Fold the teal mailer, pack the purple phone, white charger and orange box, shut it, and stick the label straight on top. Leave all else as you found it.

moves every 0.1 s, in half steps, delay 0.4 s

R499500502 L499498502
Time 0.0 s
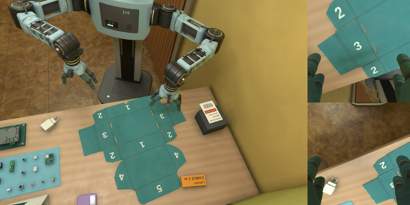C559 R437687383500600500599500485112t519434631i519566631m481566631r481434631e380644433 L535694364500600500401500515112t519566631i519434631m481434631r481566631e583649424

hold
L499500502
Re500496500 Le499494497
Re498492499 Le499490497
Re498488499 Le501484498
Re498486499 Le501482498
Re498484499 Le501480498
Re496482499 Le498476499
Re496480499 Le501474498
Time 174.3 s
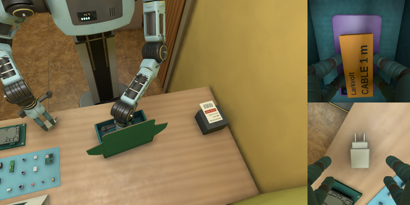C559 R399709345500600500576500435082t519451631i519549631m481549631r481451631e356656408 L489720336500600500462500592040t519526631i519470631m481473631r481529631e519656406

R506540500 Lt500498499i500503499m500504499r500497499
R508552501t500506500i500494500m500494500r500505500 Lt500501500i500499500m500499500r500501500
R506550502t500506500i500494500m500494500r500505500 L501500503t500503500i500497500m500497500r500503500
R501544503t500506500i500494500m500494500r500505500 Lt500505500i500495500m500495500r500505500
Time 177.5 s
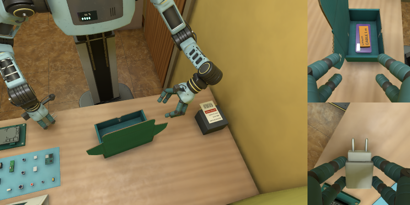C559 R400713344500600499576499436036t519475630i519527631m481526631r481474631e357656408 L533674347440576475461500592056t519536631i519464631m481464631r481536631e552656433

hold
hold
R499498502
R501498503
hold
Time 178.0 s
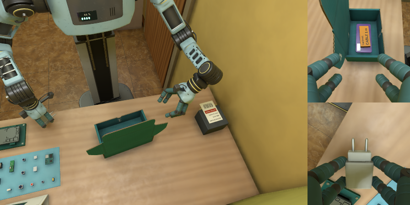C559 R400710344500600500576500435036t519475630i519527631m481526631r481474631e356656408 L533674347441576475461500592056t519536631i519464631m481464631r481536631e552656433

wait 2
R546492503500508500500e526524485
R589484504500514500500e553544467
R625478504500520500500
R635476505500520500500
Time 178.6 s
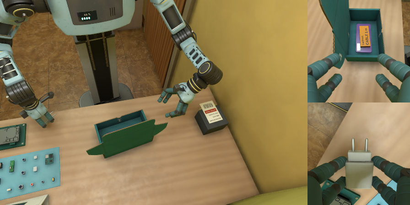C559 R400710344500600500576500436036t519475630i519527631m481526631r481474631e356656408 L533674347441576475461500592056t519536631i519464631m481464631r481536631e552656433

R637474506500522500500
R635474505499522497500
R635474505499522497500
R635476505499520497500
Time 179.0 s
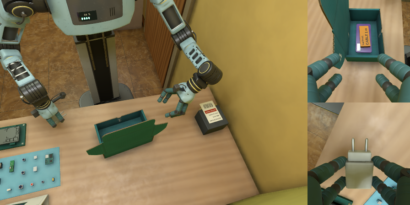C559 R414708345500600500571500430036t519475630i519527631m481526631r481474631e363661403 L533674347441577475461500592056t519536631i519464631m481464631r481536631e552656433

R635476505501520498500
R637476506501520498500e609508452
R635474505501522498500e597494435
R633474504499522497500e590484431
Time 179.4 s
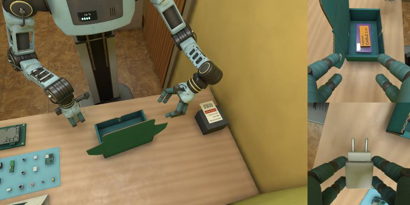C559 R434704345499600500562500422036t519475630i519527631m481526631r481474631e380669395 L533674347441577475461500592056t519536631i519464631m481464631r481536631e552656433

R632476504499522497500e596478446
R626482500499520497500
R612492487501516498500
R592502476501512498500
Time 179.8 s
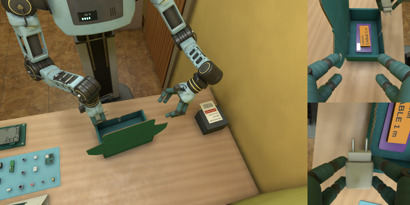C559 R461700346499600500551500414036t519475630i519527631m481526631r481474631e399671386 L533674347441576475461500592056t519536631i519464631m481464631r481536631e552656433

R556504477
R526504485
hold
hold
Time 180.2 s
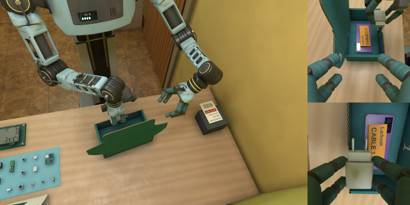C559 R480697345499600500542500409036t519475630i519527631m481526631r481474631e416667378 L533674347441576475461500592056t519536631i519464631m481464631r481536631e552656433

R497500501499500497500
hold
hold
R506514483
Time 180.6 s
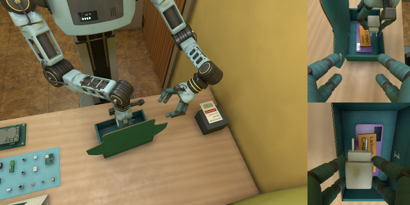C559 R488698342499600500539500408036t519475630i519527631m481526631r481474631e422665376 L533674347441576475461500592056t519536631i519464631m481464631r481536631e552656433

R513530466
R514552465
R511566474
R504570489
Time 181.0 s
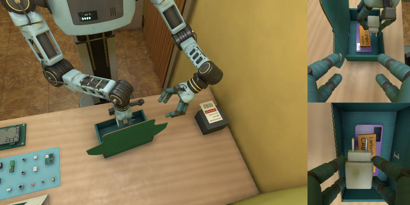C559 R488698342500600499539499408036t519475630i519527631m481526631r481474631e422665376 L533674347441576475461500592056t519536631i519464631m481464631r481536631e552656433

R499566496
R497554501
R497540501
R497522501
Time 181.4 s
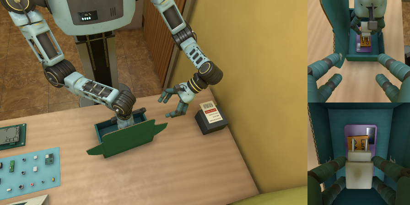C559 R490707337500600500539500408036t519475630i519527631m481526631r481474631e424663374 L533674347441576475461500592056t519536631i519464631m481464631r481536631e552656433

hold
R497502501
hold
R497498501500502500500
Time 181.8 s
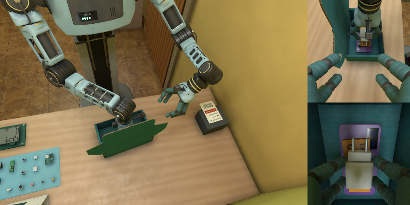C559 R490716336500600500539500408036t519475630i519527631m481526631r481474631e424664375 L533674347441576475461500592056t519536631i519464631m481464631r481536631e552656433

hold
hold
hold
hold
hold
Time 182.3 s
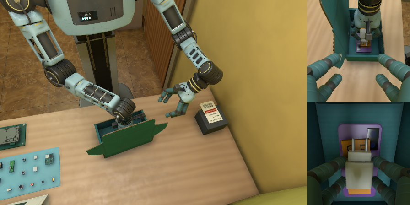C559 R490717336500600499539500408036t519475630i519527631m481526631r481474631e424664376 L533674347441576475461500592056t519536631i519464631m481464631r481536631e552656433

hold
R496498501
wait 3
Rt500510498i500482495m500482495r500517496 L515498473502502501500t500495500i500505500m500505500r500495500
Rt500504499i500494499m500494499r500506499 L530500449506502500500
Rt500499500i500501500m500501500r500499500 L523512432t500495500i500505500m500505500r500495500
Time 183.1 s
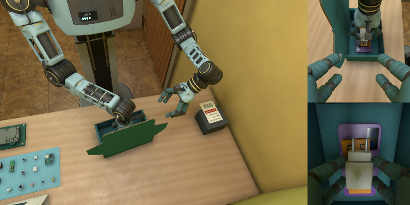C559 R490717336500600500538500408036t519475630i519527631m481526631r481474631e424664376 L533674347441576475461500592056t519536631i519464631m481464631r481536631e552656433

Rt500497500i500503500m500503500r500497500 L506526437t500495500i500505500m500505500r500495500
Rt500496500i500504500m500504500r500496500 L493524458t500499500i500502500m500502500r500498500
L492514480t500495499i500507499m500507499r500492499
Rt500497500i500501500 Lt500498500i500502500m500502500r500497500
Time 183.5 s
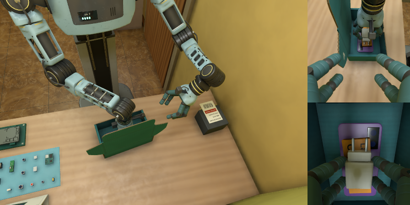C559 R490717336500600499538500408037t519475631i519527631m481526631r481473631e424664376 L535674344440576476462499592050t519533631i519467631m481467631r481534631e552654429

R499496502i500501500r500498500 Lt500495499i500507499m500507499r500493499
R497482501t500498500m500501500 Lt500501501i500499501m500499501r500501501
R497462503m500501500
R493436508
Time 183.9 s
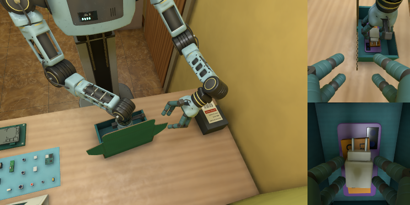C559 R490717336500600500538500408044t519471631i519531631m481530631r481470631e424664376 L536678335440577478462497592042t519529631i519471631m481471631r481529631e550651421

R487418515501500498500m500501500 Li500499500
R472404514502500494500 Lr500501500
R455400508506500489500
R434402491510500482500
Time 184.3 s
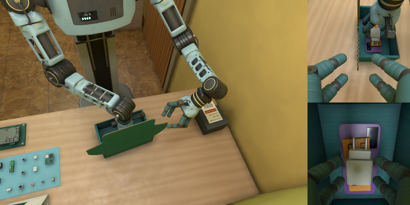C559 R490714336500600500538500408047t519469631i519532631m481531631r481469631e424664375 L536678335440577477462497592037t519527631i519473631m481474631r481526631e550651421

R416408474513500475500e434506476
R404414460515500469500e413496458
R396420453517500468500e400488452
R391424449517500468500e394480452
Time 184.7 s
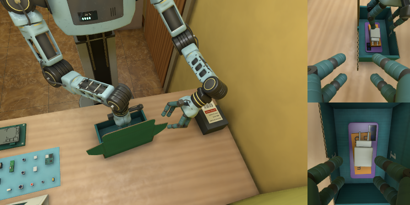C559 R487699338503600500538499408047t519468630i519532631m481532631r481468631e421665376 L536678335440577477462498592039t519528631i519472631m481473631r481528632e550651421

R389428446518500466500e387470454
R390432444516500465500e382460456
R398438441516500465500e384450461
R418454429516500465500e406446460
